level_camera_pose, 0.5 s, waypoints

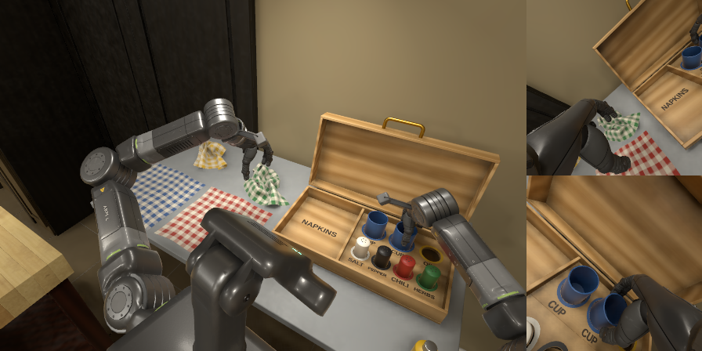R 393 647 565, 1 100 0, 41 -1 91, 56, tips 15 10 125, 24 82 125, 7 82 125, -10 43 56, -22 42 51. L -25 510 687, 0 100 0, -62 0 -79, 72, tips 15 -3 124, 24 -90 125, 7 -90 125, -10 -41 66, -22 -40 59. Base. Camera 724, -1 62 79, 100 1 0
R598662391501600500541499591056t500500500i500500500m500500500r500500500l500500500 L494628422500600500438500421072t500500500i500500500m500500500r500500500l500500500 B500500500

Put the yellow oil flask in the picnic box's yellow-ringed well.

R598662391501600500541499591072t500493500i500508500m500508500r500498507l500498506
